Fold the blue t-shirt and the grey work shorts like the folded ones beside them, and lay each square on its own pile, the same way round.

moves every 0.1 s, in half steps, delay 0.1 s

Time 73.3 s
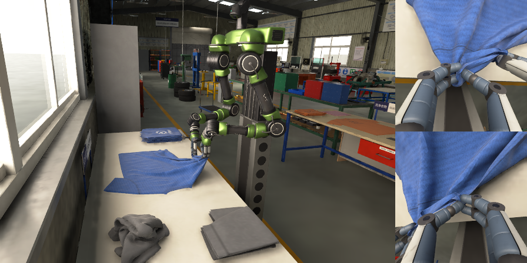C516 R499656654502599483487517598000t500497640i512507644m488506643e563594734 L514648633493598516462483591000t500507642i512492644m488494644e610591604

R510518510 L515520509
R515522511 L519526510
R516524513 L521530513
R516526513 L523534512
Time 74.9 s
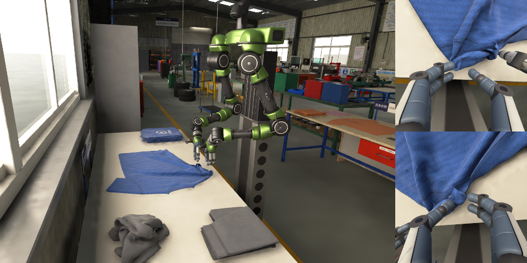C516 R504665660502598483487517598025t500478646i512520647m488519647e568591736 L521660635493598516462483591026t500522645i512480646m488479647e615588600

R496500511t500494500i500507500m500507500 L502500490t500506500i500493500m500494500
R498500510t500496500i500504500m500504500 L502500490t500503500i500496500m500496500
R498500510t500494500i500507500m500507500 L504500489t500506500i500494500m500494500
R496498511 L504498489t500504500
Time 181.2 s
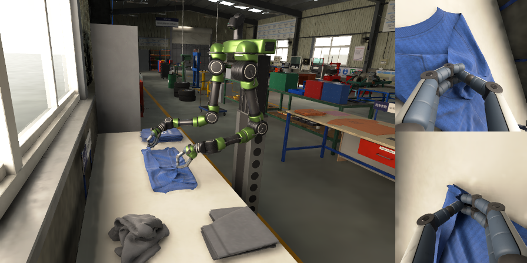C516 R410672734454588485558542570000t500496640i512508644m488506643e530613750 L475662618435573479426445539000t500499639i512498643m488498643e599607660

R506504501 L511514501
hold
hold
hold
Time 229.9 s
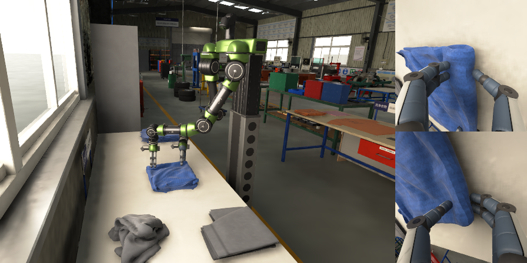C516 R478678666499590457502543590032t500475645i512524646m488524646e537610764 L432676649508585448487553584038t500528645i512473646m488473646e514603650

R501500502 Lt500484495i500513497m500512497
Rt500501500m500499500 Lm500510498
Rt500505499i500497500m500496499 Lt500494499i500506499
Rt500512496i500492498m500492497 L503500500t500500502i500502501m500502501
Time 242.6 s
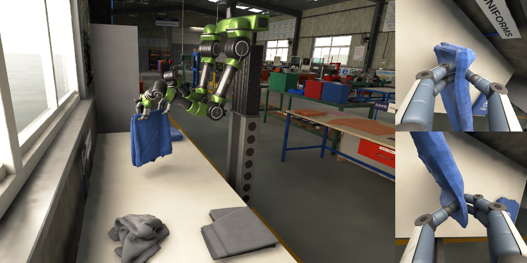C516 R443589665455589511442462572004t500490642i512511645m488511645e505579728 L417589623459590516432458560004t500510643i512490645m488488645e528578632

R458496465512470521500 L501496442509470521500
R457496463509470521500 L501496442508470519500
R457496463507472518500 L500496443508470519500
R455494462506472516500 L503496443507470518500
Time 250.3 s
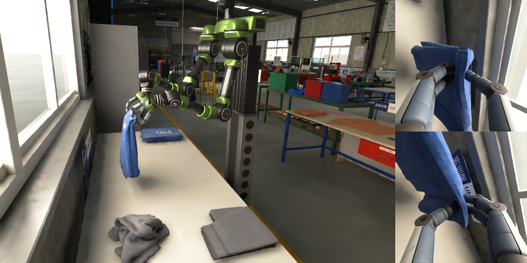C516 R403581627437567461426433505004t500490642i512510645m488511645e478558714 L421581581435569468430429490003t500509642i512490645m488488645e537581648

B492449500
B491444500
B490440501
B489437501
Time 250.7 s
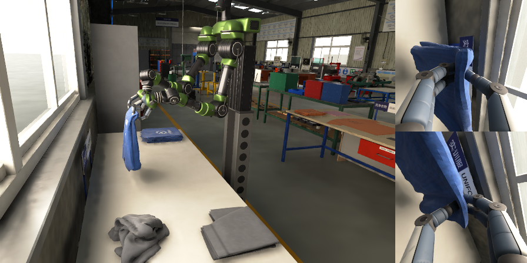C516 R400581650437567461426433505004t500490642i512510645m488511645e474557738 L417581604435569468430429490003t500509642i512490645m488488645e534581672

B489433500
B489431500
B488430500
B488429500
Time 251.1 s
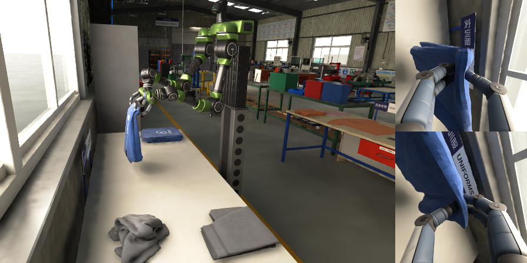C516 R396581676437567461426433505004t500490642i512510645m488511645e470557760 L413581630435569468430429490003t500509642i512490645m488488645e530581694

B488429500
B489430500
B489432500
B489434500
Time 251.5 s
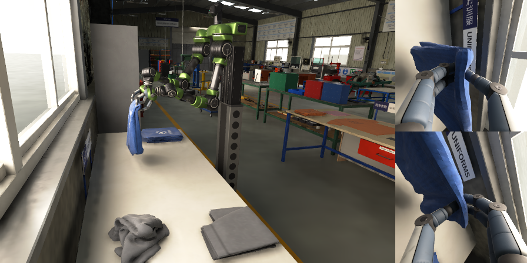C516 R390581711437567461426433505004t500490642i512510645m488511645e464557798 L407581664435569468430429490003t500509642i512490645m488488645e524580732

B489437501
B490441501
B491446500
B492451500
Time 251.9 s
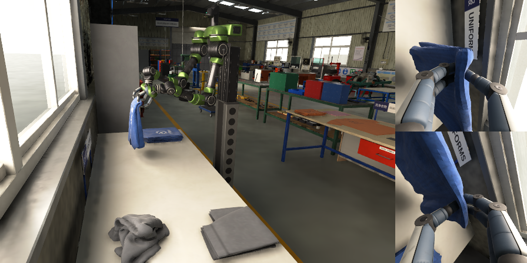C516 R386581737437567461426433505004t500490642i512510645m488511645e460557824 L403581691435569467430429490003t500509642i512490645m488488645e520580758

B493457500
B494463500
B495469500
B496475500
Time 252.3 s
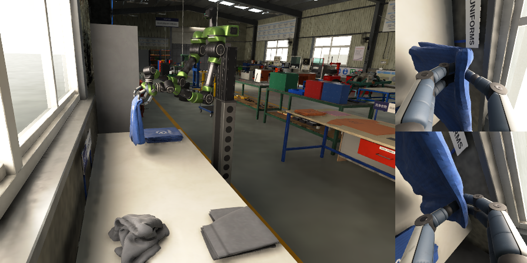C516 R383581752437567461426433505004t500490642i512510645m488511645e458557837 L401581706435569467430429490003t500509642i512490645m488488645e517580771

B497483500
B498491500
hold
B500499500
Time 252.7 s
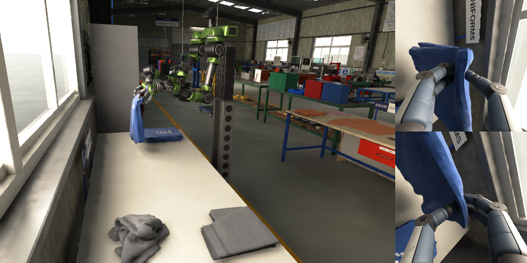C516 R382581759437567460426433505004t500490642i512510645m488511645e457557845 L400581713435569467430429490003t500509642i512490645m488488645e516580780

B500499500
B500497500
B499496500
R500496510 B499495500
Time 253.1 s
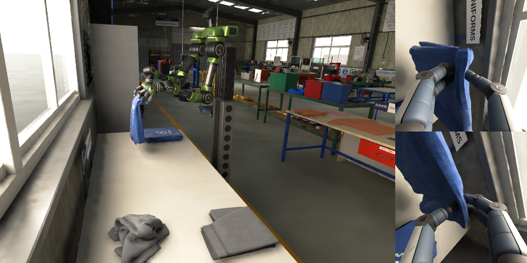C516 R382581758437567461426433505004t500490642i512510645m488511645e456557846 L400581712435569468430429490003t500509642i512490645m488488645e516580780

B499495500
B499494500
B499493500
B499492500
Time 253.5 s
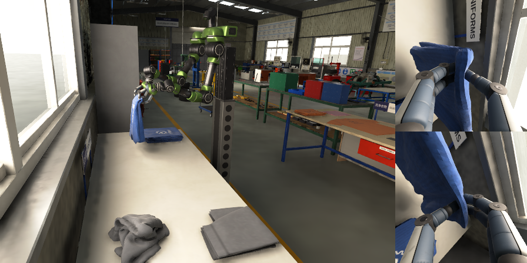C516 R382581761437567461426433505004t500490642i512510645m488511645e456557848 L399581715435569467430429490003t500509642i512490645m488488645e516581782

B499492500
B498492500
B498491500
B498490500
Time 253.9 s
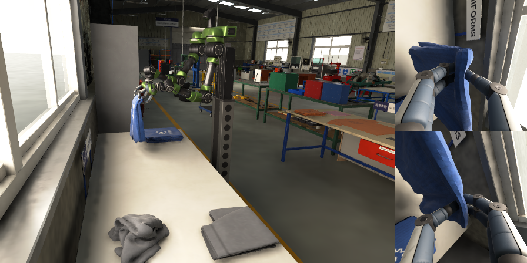C516 R381581765437567461426433505004t500490642i512510645m488511645e455557853 L399581719435569467430429490003t500509642i512490645m488488645e515581787

B499490500
B498490500
B498490500
B498489500
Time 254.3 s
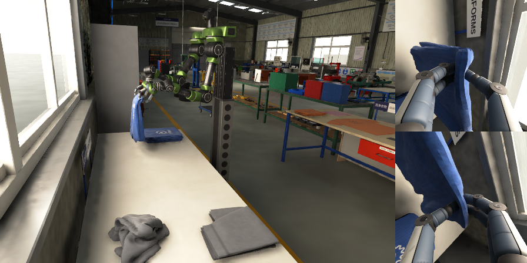C516 R381581770437567461426433505004t500490642i512510645m488511645e455557857 L398581723435569467430429490003t500509642i512490645m488488645e514580791

B499489500
B498489500
B498490500
B498490500
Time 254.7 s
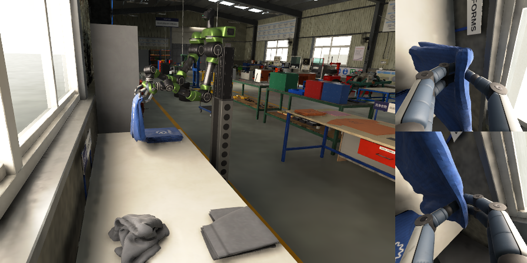C516 R380581774437567461426433505004t500490642i512510645m488511645e454557860 L397581727435569467430429490003t500509642i512490645m488488645e514580795

B499490500
B499490500
B498491500
B498491500
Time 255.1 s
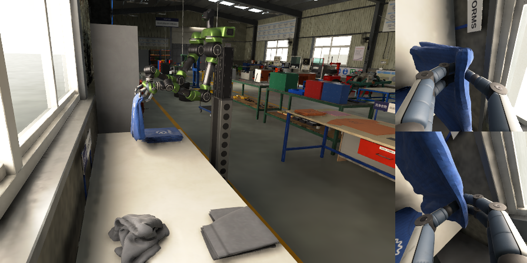C516 R379581778437567461426433505004t500490642i512510645m488511645e453557865 L397581732435569467430429490003t500509642i512490645m488488645e513580799

B499492500
B499492500
B499493500
B499494500
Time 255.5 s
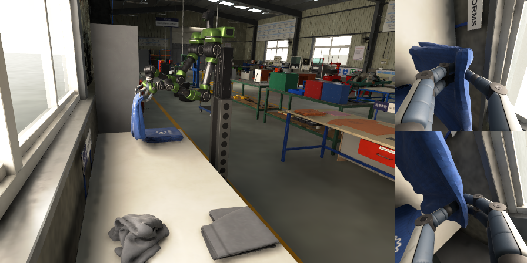C516 R379581782437567461426433505004t500490642i512510645m488511645e453557868 L396581735435569467430429490003t500509642i512490645m488488645e512580803

B499495500
B499496500
B499496501
hold
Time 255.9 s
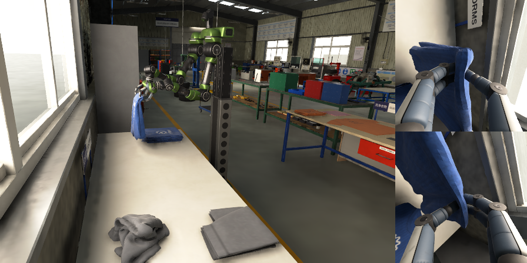C516 R378581784437567461426433505004t500490642i512510645m488511645e452557871 L396581737435569467430429490003t500509642i512490645m488488645e512580805

B500498500
hold
hold
hold
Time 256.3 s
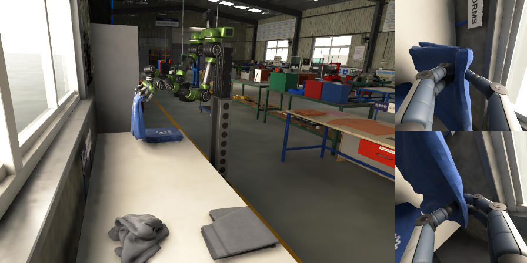C516 R378581784437567461426433505004t500490642i512510645m488511645e452557872 L396581738435569467430429490003t500509642i512490645m488488645e512580806

hold
hold
hold
hold
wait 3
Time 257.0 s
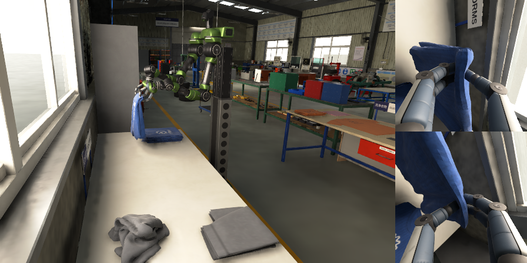C516 R378581784437567461426433505004t500490642i512510645m488511645e452557872 L396581738435569467430429490003t500509642i512490645m488488645e512580806

hold
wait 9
B498499500
B489495501
B475489502
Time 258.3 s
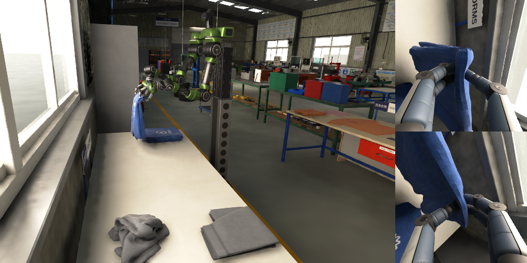C516 R379581784437567461426433505004t500490642i512510645m488511645e454557873 L396581738435569467430429490003t500509642i512490645m488488645e513580807

B464484502
B462483502
B470487501
B485493501
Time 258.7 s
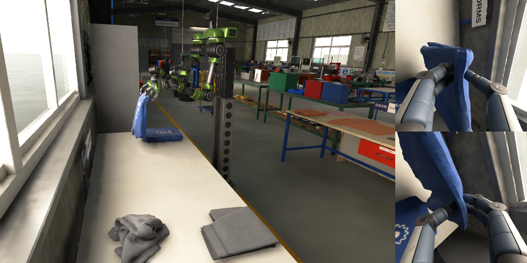C516 R390581793438567460426433504004t500490642i512510645m488511645e463558882 L407581747435569467430429489003t500509642i512490645m488488645e524581816

B498492500
B503480500
B503465500
B501452500
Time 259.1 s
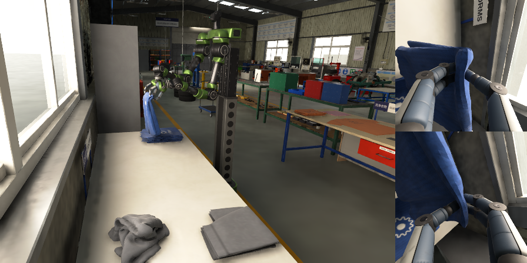C516 R392581798437567461426433504004t500490642i512510645m488511645e464557887 L410581752435569467430429489003t500509642i512490645m488488645e524580822

B500444500
B499442500
B499447501
B499458500
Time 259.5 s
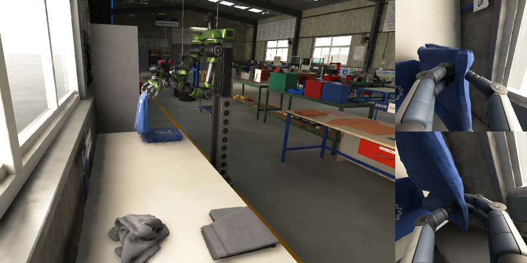C516 R383580826437567460426433505004t500490642i512510645m488511645e456558914 L401580780435569466430429490003t500509642i512490645m488488645e516581849

B500473500
B500489500
hold
hold
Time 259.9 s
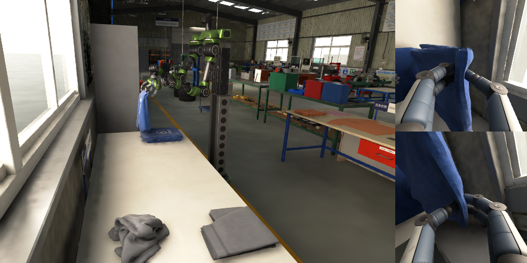C516 R379581834438567460425434504004t500490642i512510645m488511645e453557920 L396581788436569467430430489003t500509642i512490645m488488645e513580856

hold
hold
hold
hold
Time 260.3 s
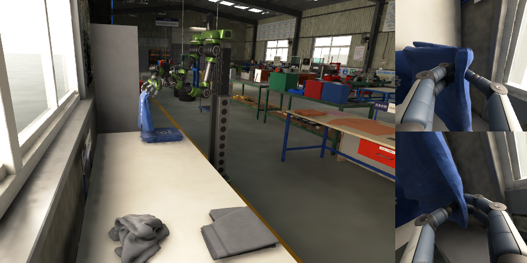C516 R381581832437567460426433504004t500490642i512510645m488511645e453557921 L398581786435569467430429489003t500509642i512490645m488488645e513581855

hold
hold
hold
hold
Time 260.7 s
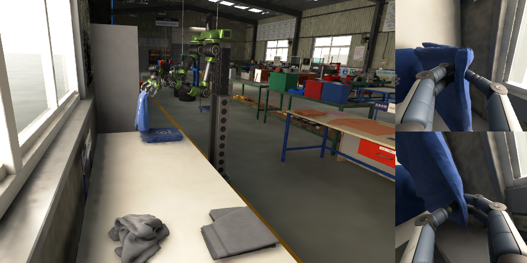C516 R379581833438567460425433504004t500490642i512510645m488511645e453557921 L397581787436569467430429489003t500509642i512490645m488488645e513580855

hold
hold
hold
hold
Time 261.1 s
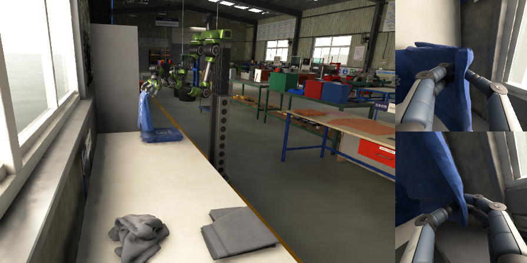C516 R380581833438567460426433504004t500490642i512510645m488511645e453557921 L398581786436569467430429489003t500509642i512490645m488488645e513581855

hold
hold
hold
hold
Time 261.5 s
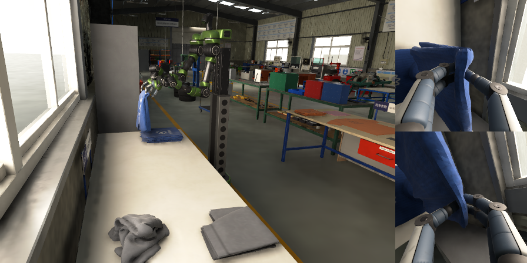C516 R380581832438567460426433504004t500490642i512510645m488511645e453557921 L397581786436569467430429489003t500509642i512490645m488488645e513580855

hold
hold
R503498503
hold
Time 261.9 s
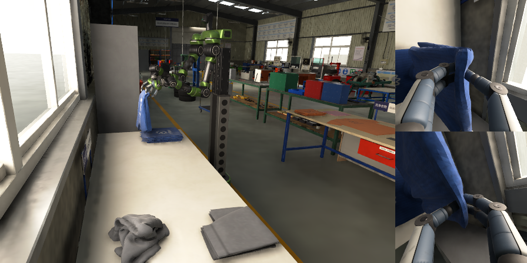C516 R380581833438567460426433504004t500490642i512510645m488511645e453557921 L398581787436569467430429489003t500509642i512490645m488488645e513580855

hold
hold
hold
hold
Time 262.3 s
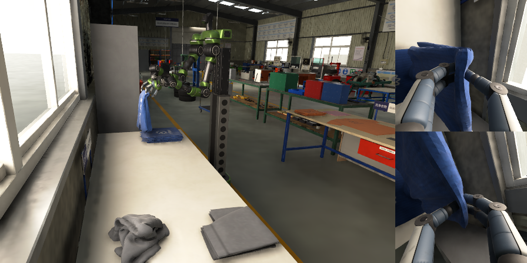C516 R380581832438567460426433504004t500490642i512510645m488511645e453557921 L398581786436569467430429489003t500509642i512490645m488488645e513580855

hold
hold
hold
hold
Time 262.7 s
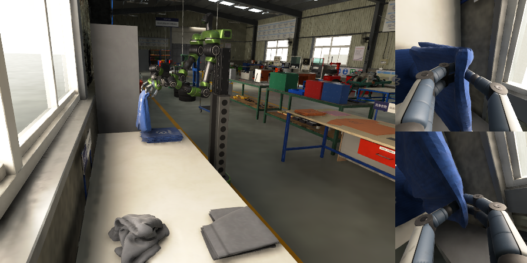C516 R380581833438567460426433504004t500490642i512510645m488511645e453557921 L398581787436569467430429489003t500509642i512490645m488488645e513580855

hold
hold
hold
hold
hold
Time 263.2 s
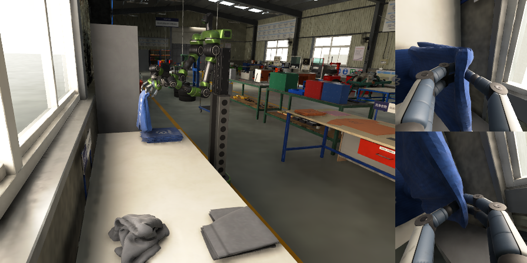C516 R380581832438567460426433504004t500490642i512510645m488511645e453557921 L398581787436569467430429489003t500509642i512490645m488488645e513580855

hold
hold
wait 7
R495508504 L494508502
R488520505 L487520503
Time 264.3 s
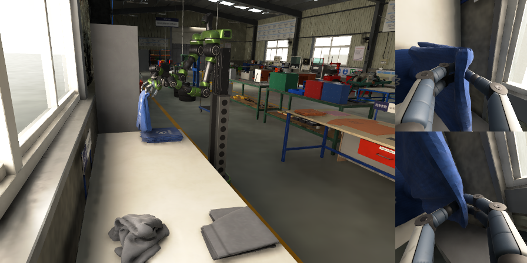C516 R380581832438567460426433504004t500490642i512510645m488511645e453557921 L397581786436569467430429489003t500509642i512490645m488488645e513580855

R484530506 L483530504500502500500
R484534506500502500500 L483534504
R489536506 L488534505
R496534508 L496532508
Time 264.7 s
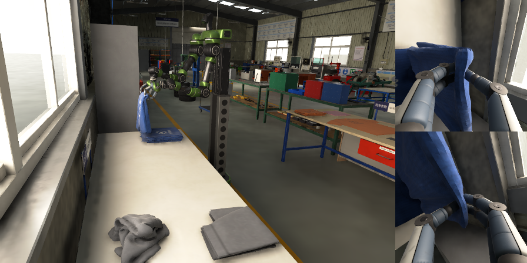C516 R377587833437567461426433505004t500490642i512510645m488511645e452557921 L394587787435569468430430490003t500509642i512490645m488488645e512580855

R513532513 L513530513
R527528517 L527528517500500500500
R545524523499500498500 L543526521
R557526525500500497500 L557524525500500497500
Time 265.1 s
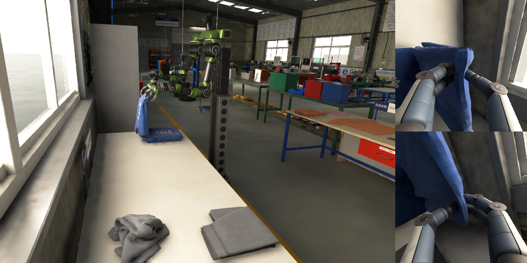C516 R379591834437567461425433505004t500490642i512510645m488511645e454559923 L396591788435569468430430490003t500509642i512490645m488488645e514581856

R564526528 L564526528
R566528526 L566528526
R563530526 L563530526
R560532526 L560532526
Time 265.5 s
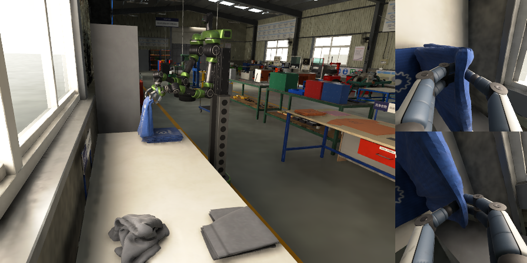C516 R390596838438568461425434505004t500490642i512510645m488511645e461566929 L407596792436570468429431490003t500509642i512490645m488488645e524582863

R557536525 L559534524
R557536525 L559536524
R556538524 L557536523500502500500
R557538523 L556538524
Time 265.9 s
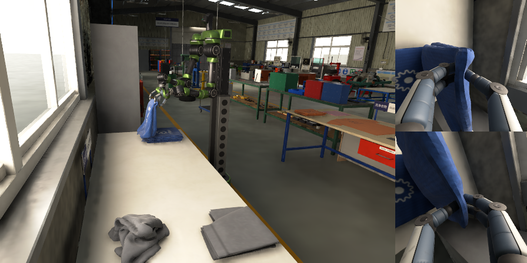C516 R399602842438568461425434505004t500490642i512510645m488511645e468571934 L416602796436570468429431490003t500509642i512490645m488488645e532582869

R555538522 L555538522
R555540522 L555540522
R551538521 L551538521
R548540520 L548540520
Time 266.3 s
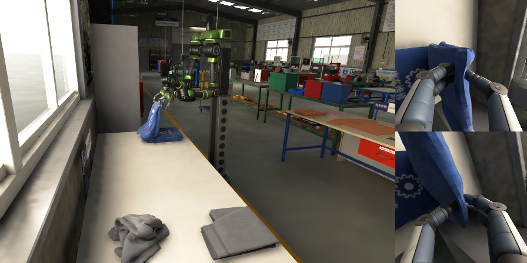C516 R406608844438568461425434505004t500490642i512510645m488511645e472574938 L424608799436570468429431491003t500509642i512490645m488488645e537582873

R545540520 L545540520
R544538518 L544540518
R541538518 L541538515
R540536517 L538536515
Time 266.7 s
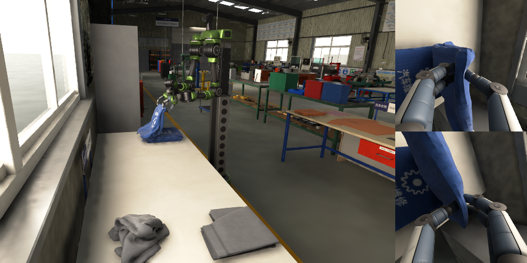C516 R414615848438568461425434505004t500490642i512510645m488511645e478577944 L431615801436570468429431490003t500509642i512490645m488488645e543581879

R536534515 L536532515
R533532515 L533532515
R529530513 L529530513
R525526511 L525526511
